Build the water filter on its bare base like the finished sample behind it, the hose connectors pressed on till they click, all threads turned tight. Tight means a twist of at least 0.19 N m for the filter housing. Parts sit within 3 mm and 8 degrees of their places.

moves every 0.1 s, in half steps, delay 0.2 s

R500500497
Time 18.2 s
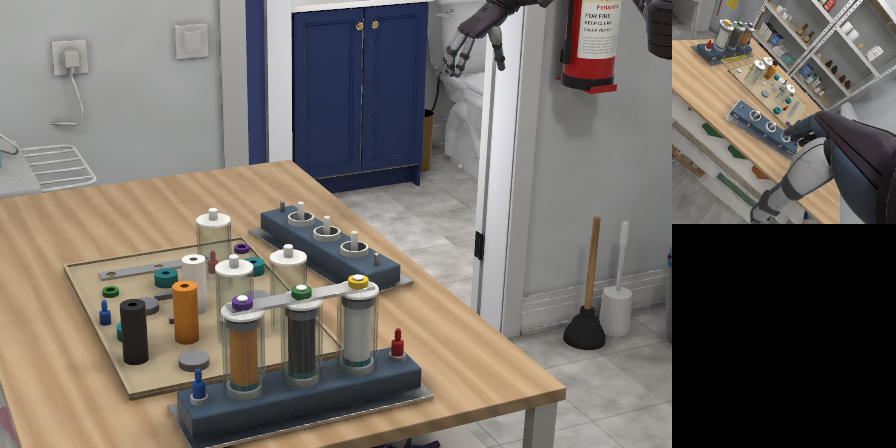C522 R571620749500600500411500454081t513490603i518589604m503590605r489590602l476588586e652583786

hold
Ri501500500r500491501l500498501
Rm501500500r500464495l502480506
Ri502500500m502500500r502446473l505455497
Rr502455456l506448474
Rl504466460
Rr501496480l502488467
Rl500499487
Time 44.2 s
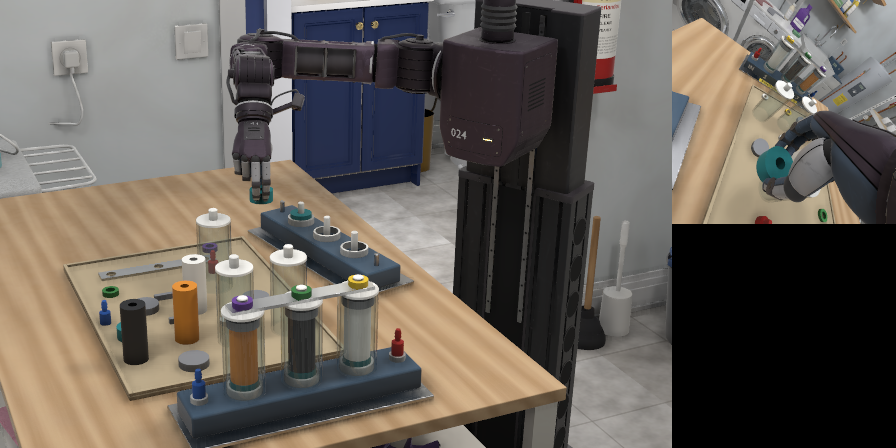C522 R477661697499600500507500400032t512514604i520559605m505559605r491536547l482535542e469625786

R619536519502472499500
R616536519499472498500
R598536517499476498500e501512477
R570538513500482497500e501510484
R540532507e502510489
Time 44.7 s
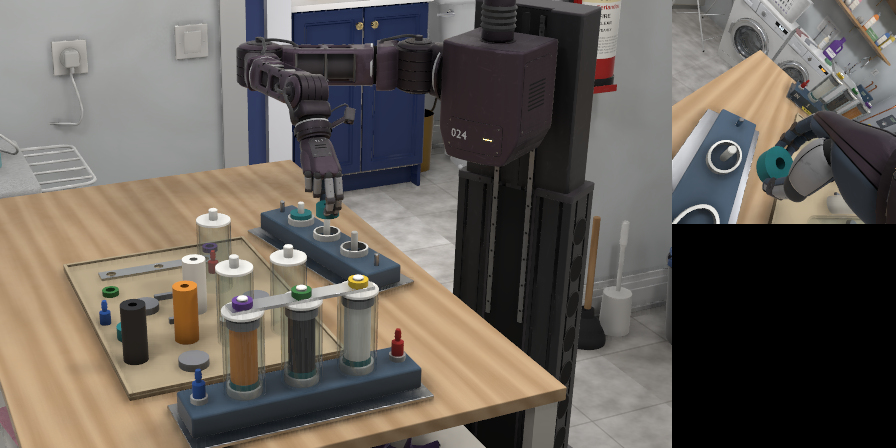C522 R505670702499600500530500405032t512514604i520559605m505559605r491536547l482535542e469629784

Re500508497
hold
hold
hold
hold
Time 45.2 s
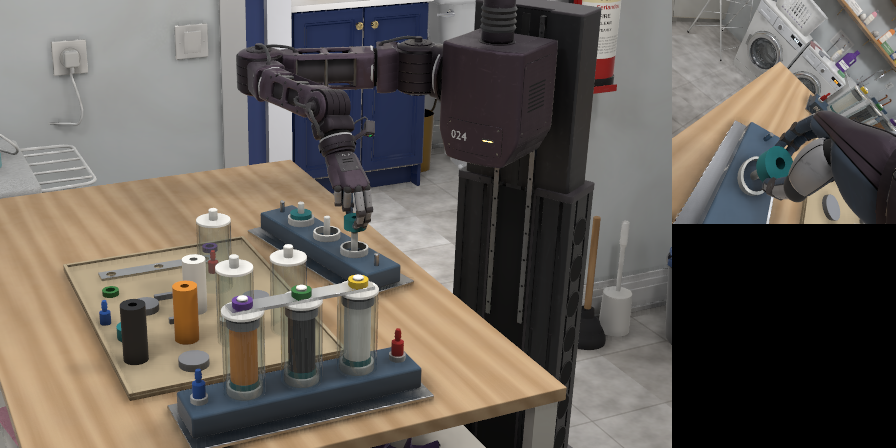C522 R515676704501600500538500407032t512514604i520559605m505559605r491536547l482535542e470631782

hold
R502500499
hold
R502502499
hold
R502500499
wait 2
R503502500
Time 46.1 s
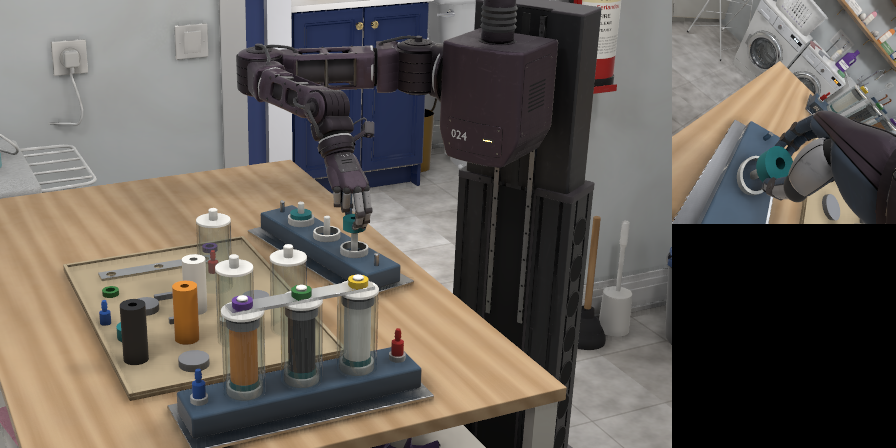C522 R514676704501600500537500407032t512514604i520559605m505559605r491536547l482535542e470631781

R503506500
R504510502
R503510500
R503510500
R503510500
R503510500
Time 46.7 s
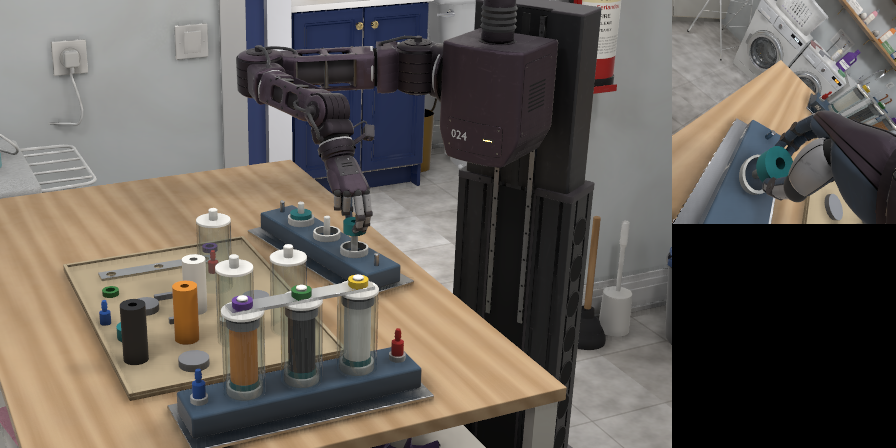C522 R515678704501600500537500407032t512514604i520559605m505559605r491536547l482535542e470632781

R503510500
R502510499
R502512499
R503512500
R503512500
